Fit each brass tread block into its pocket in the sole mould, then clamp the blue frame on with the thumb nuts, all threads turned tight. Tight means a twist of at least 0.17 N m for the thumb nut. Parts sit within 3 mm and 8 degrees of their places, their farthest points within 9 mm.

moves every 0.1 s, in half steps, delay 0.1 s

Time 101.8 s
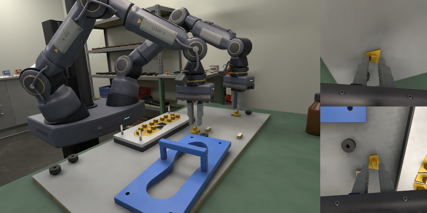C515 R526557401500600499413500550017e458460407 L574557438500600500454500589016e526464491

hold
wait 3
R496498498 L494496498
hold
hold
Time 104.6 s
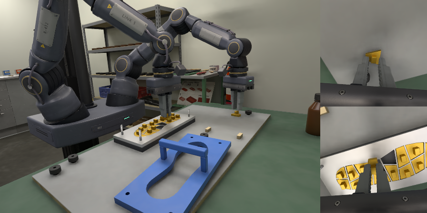C515 R502551408500600499427500432008e438447396 L574557437500600500455500589016e526464491

R491512501
R497504501
hold
hold
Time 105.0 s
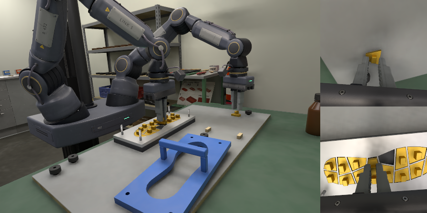C515 R499554409500600500436500423008e438447395 L574557437500600500455500589016e526464491

hold
R497500501 L497510501
R496504500498498499500 L497520501502498501500
R496512498 L497522501
R498518499 L498512499500500500500
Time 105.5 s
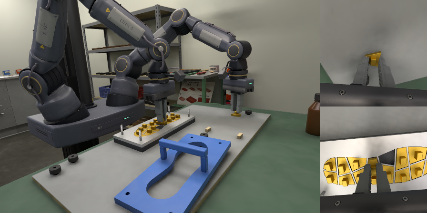C515 R499555409500600500437500422008e439448395 L574560437500600500454500589016e527465490

R498514499 L498506499
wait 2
L497498501
R497500501500500500510 L497498501500500500483
R497500501500500500508
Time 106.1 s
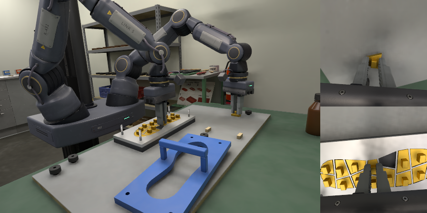C515 R499557409500600500437500422008e440448395 L574561437500600500454500589016e528466490

hold
hold
hold
hold
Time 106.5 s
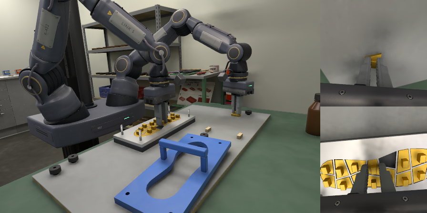C515 R499558409500600500437500422018e440449395 L574561437500600500454500589009e528466490

R498496499 L498496499
R498486499 L498488499
R498472495 L494476498500498500500
R503448473e471490481 L478452491500486500500
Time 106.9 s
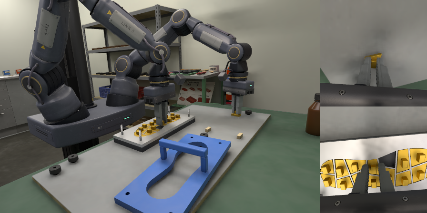C515 R499557409500600500437500422016e440448395 L574560437500600500454500589008e527466490

R506430444501498498500 L456430481500470500500
R514436406 L422424465501444498500
R516460381500496500517 L392438452500422500500
R518482364 L375462441500408500500
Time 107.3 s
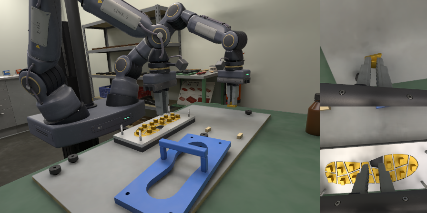C515 R501545399501600500438501422016e433446391 L566549434500600500437500578008e521458490

R518494364500496500500 L373484442500406500500
R521498363500496500500 L371496441500404500500
R520500365498496499500 L370498443499404502500
R520500371498496499500 L371500441499402502500
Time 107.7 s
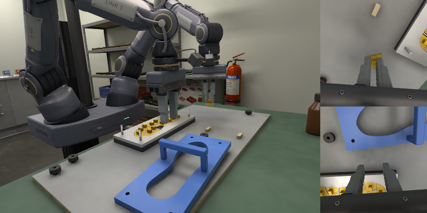C515 R505543371500600501440501420033e434453381 L540544421501600500403501523008e508448483

R516500379498496499500 L369504440499402502500
R512502414 L370514443500404500500
R508506451498498499500 L376522445500406500500
R503504482 L396526454499420502500
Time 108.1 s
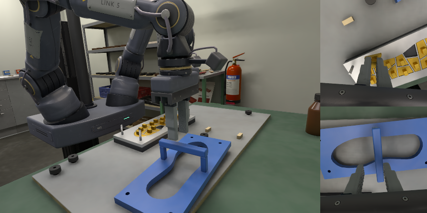C515 R509543347500600500442501419033e438462373 L514545409500600500410500457008e496444473

L424528468499442502500
L459528483499468502500
L483524495
L497516501
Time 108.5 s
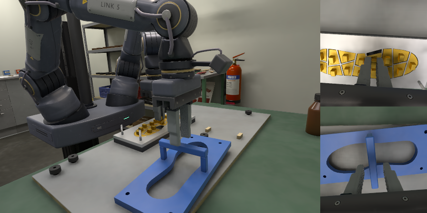C515 R509544344501600500443500418033e439464373 L497551402500600501436500423008e487445463

L499510502498500499500
hold
hold
hold
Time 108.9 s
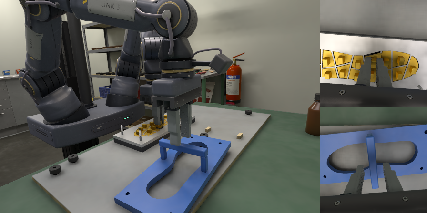C515 R509544344501600500442500418033e439463373 L497554402500600500437500423008e487446462

hold
L501498503
R500498504 L502498505
hold
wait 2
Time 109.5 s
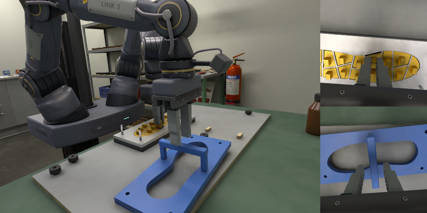C515 R509544345501600500442500418033e439463373 L497554402500600500436500423008e487445462

R499518502 L499502502500498500500
R501534503 L500504500
R499536502 L500512500
R499524502500498500500 L499518502
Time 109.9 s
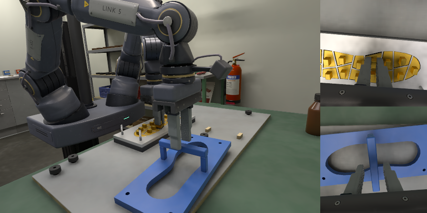C515 R510547345501600500442500418033e440465372 L497555402500600500437500422008e487446461

R499512502 L498514504
R499504502500500500500 L499506502
R499498502 L499500502
hold
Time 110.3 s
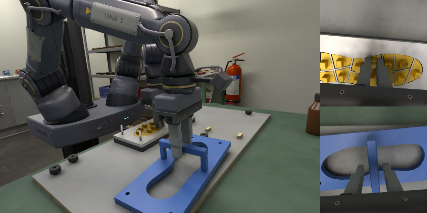C515 R510551345500600500443500418033e440466372 L497557402500600500437500422008e487447460

R499498502500500500466 L499500502500500500510
L499500502500500500508
R499498502
hold
hold
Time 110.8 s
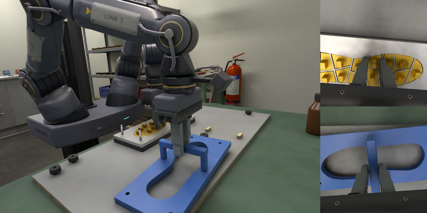C515 R510551345500600500443500418015e440466372 L497557402500600500437500422018e487447460

hold
R499496502
R499488502 L499492502
R498476504497498503500 L501482503
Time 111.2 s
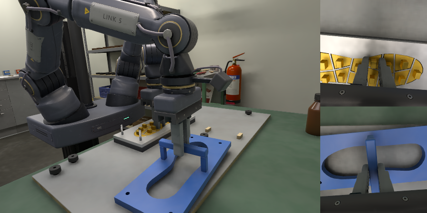C515 R510551345501600502443502418014e440466371 L497557402500600500437500422016e487447460

R498448510497488503500 L509460504
R497418523498472499500 L524442510
R492408540499450497500 L559432520
R488424554498430499500 L595432532500500500516
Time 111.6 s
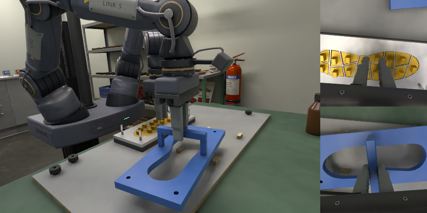C515 R509541347500600500455500411014e439463373 L501549403500600500437500422016e487444464

R489454563500420500500 L620450540
R489480563500420500500e477486499 L628472541
R485492561500420500500 L630490542
R485492561500418500500 L630496542
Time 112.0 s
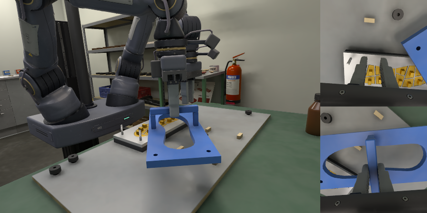C515 R507534359500600500510500401014e432456375 L525540410499600500437500422029e495444473

R484490563500418500500 L632500543
R484492563500420500500 L628500541
R484492563500420500500 L616500538
R486492564502418501500 L601498534
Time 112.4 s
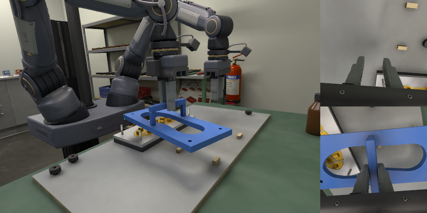C515 R504534372500600500565499424014e428454375 L552540418499600500437500422032e505449475

R487492562500420500500 L565498521
R485492561500420500500 L530498511
R484492563500420500500 L506498502
R484492563500418500500
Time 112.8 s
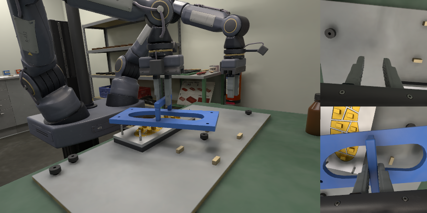C515 R501534384500600500596500473014e426453375 L564540422499600500437500422032e512454475

R487492562500418500500
R485492561500420500500e505508493
R485492561500420500500
R485494561500420500500
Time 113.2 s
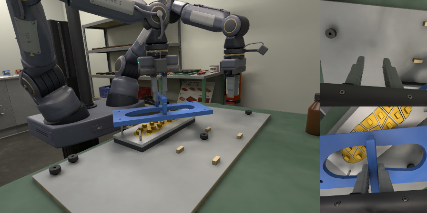C515 R498534397500600500595500532014e426453375 L564540422500600500437500422032e512454475

R487494555500426500500
R488498549500436500500
R491504531500462500500
R495510517500482500500
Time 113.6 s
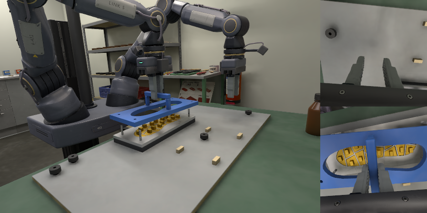C515 R496535407500600500567500574014e428455374 L564540422500600500437500422032e512454475

R498504504501496498500
R497496501501498498500
R497492501
L499498502
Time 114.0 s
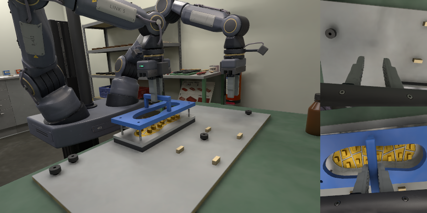C515 R496537408501600500564500577014e429455374 L564540422500600500437500422032e512454475

hold
R497492501500498500500
R497494501
R498498499500498500500
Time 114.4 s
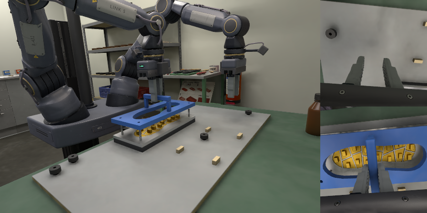C515 R496537408500600500563500577014e429455374 L564540422500600500437500422032e512454475

R499502497500498500500
R498504499
R497504501
R497504501
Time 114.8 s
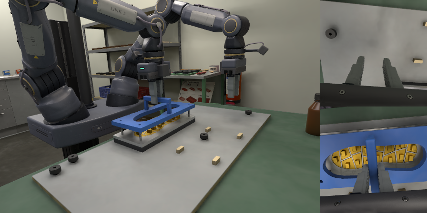C515 R496539408500600500563500578014e429456374 L564540422500600500437500422032e512454475

R497504501
R497504501
R497504501
R500504500
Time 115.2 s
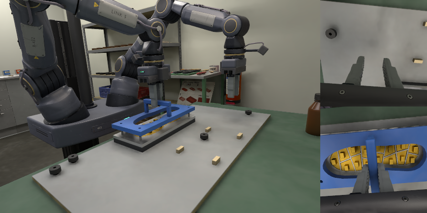C515 R496541408500600500563500578014e430457373 L564540422500600500437500422032e512454475

R498504499
R497504501
R497504501
R499504502
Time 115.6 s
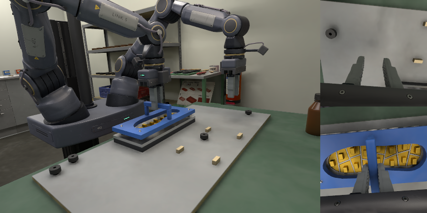C515 R496544408500600500563500578014e431458373 L564540422500600500437500422032e512454475

R499504502
R497506501
R497504501
R498504499
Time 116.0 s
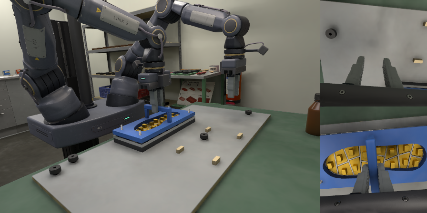C515 R496546408500600500563500578014e432459373 L564540422500600500437500422032e512454475

hold
hold
R497492501
R499492502
L497498501
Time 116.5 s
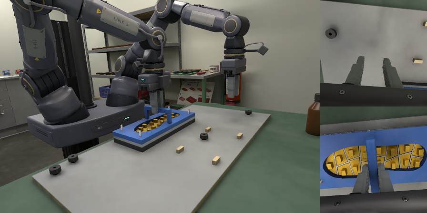C515 R496547408500600500563500578014e432459373 L564540422500600500437500422032e512454475

hold
R499498502500500500519
hold
hold
R500498500
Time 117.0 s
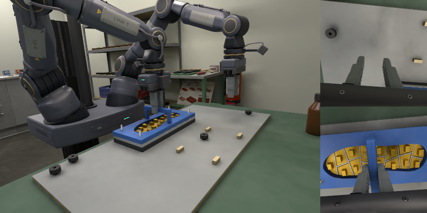C515 R496547408500600500563500578015e433459373 L564540422500600500437500422032e512454475

hold
hold
hold
R497496501 L494500498500496500500
R497490501 L489502491500490500500
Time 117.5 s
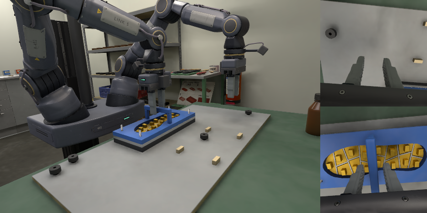C515 R496547408500600500563500578033e433459373 L564540422500600500437500422032e512454475

R496474500 L477506477501480498500
R491458496 L465512466501470498500
R470458479500504500500 L448520448500456500500
R443472454500508500500 L436526436500444500500
